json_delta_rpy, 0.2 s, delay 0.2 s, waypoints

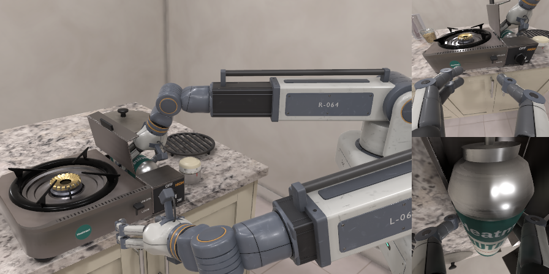R 699 -193 958, 43 -16 -89, 69 69 21, 62, tips 0 -37 145, 12 39 147, -12 45 147. L 602 126 1009, 62 -70 -36, -77 -62 -13, 59, tips 0 39 146, 12 -38 146, -12 -38 147. Camera 440 711 1457, 7 -91 -40, -100 -8 2

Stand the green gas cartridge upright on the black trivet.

{"right": {"position": {"x": -0.1, "y": 2.0, "z": 2.0}, "rotation": {"roll": 0.5, "pitch": -0.4, "yaw": 0.0}, "thumb": {"thumb_x": 0.0, "thumb_y": -3.6, "thumb_z": 0.8}, "index": {"index_x": 0.0, "index_y": 0.1, "index_z": -0.1}, "middle": {"middle_x": 0.0, "middle_y": -7.4, "middle_z": -1.0}}, "left": {"position": {"x": -0.7, "y": 0.4, "z": 0.5}, "rotation": {"roll": -0.1, "pitch": -0.2, "yaw": 0.0}, "thumb": {"thumb_x": 0.0, "thumb_y": -0.4, "thumb_z": -0.1}, "index": {"index_x": 0.0, "index_y": -0.4, "index_z": 0.0}, "middle": {"middle_x": 0.0, "middle_y": -0.4, "middle_z": 0.0}}}
